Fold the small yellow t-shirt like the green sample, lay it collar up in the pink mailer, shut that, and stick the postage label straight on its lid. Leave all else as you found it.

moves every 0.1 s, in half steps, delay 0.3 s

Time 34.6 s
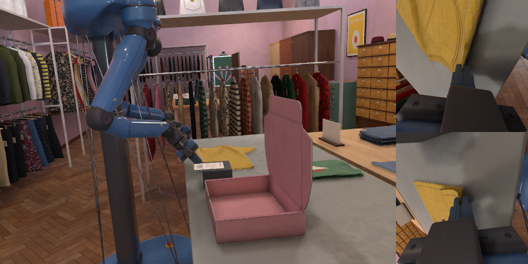C512 R498607574561579504421562494004e409536517 L489607668561579504421561494003e379531658

R498500499
L498500499
R496500500 L496500500499500502500
R488498500499500502500 L488498500
R482496499 L482496499499500502500
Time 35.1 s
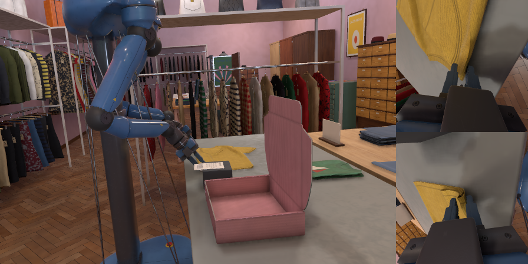C512 R498606574561579504421562494019e409536517 L489606668561579505421562495019e378531658

R478494499500500504500 L479494497500500504500
R478494499 L480494498500500504500
R482496499501500503500 L484496500
R489498498 L488498500499500502500
R496498500499500502500
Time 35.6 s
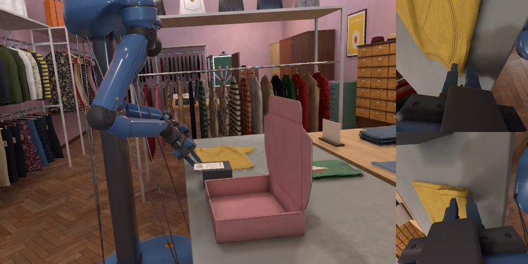C512 R494606574560580504420560494019e412535512 L485606667560580504420560494019e376529656

hold
hold
hold
R502494501 L502494501
R503488499502500501503 L503486499501500503503
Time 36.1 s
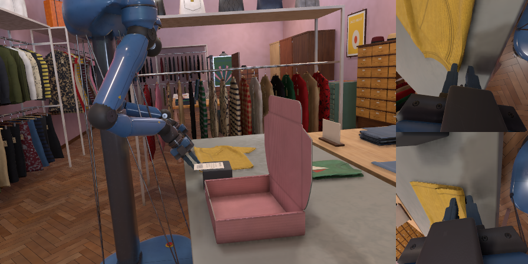C512 R492605574559581504419559494019e415534508 L483605667558581504419559494019e375527654

R504478500501500503500 L505478499
R508470502500500504500 L510472499501500503500
R511466502500500504500 L512468500500500504500
R512466500500500504500 L514464499499500506500
R513470501500500507500 L517468498500500507500
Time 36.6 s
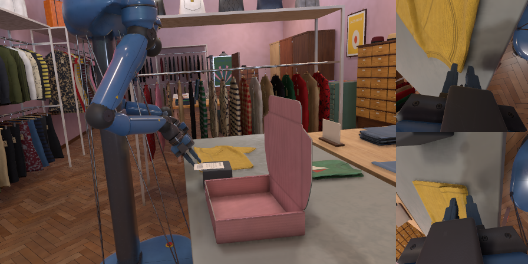C512 R493601574557582504418558494019e412533510 L483602667557582504418557494019e375527656

R513476501500500507503 L520474498500500507503
R518482501500500507500 L525480496500500507500
R524486502499500509500 L534484494499500509500
R533488503497500512500 L546486492498500511500
R540488503498500515500 L559488490499500513500
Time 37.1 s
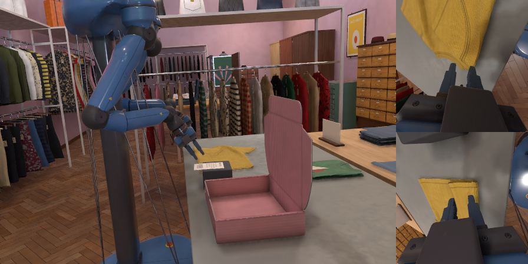C512 R496594574553585504415553494025e405535519 L488593667552585504415552494025e378531661

R548490500500500516500 L569490489500500516500
R551492500499500518504 L575490486499500518504
R553492501499500518500 L579488484498500520500
R555492502499500518505 L582490483498500520505
R555494502499500518500 L581492485499500518500
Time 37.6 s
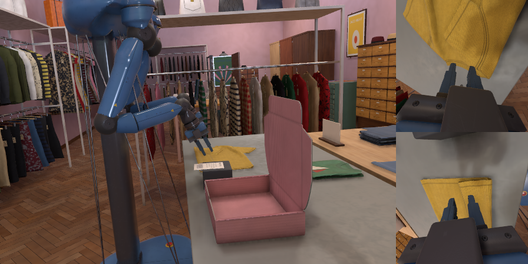C512 R506590575541591503409541493025e409544537 L503590664541591503409542494025e396544665

R553496501497500517505 L580492486500500516507
R550496501498500515500 L574494488500500516500
R547496502499500513500 L568496486499500513500
R543500502499500513500 L564500486497500512500
R541504501499500513500 L563504488497500512500
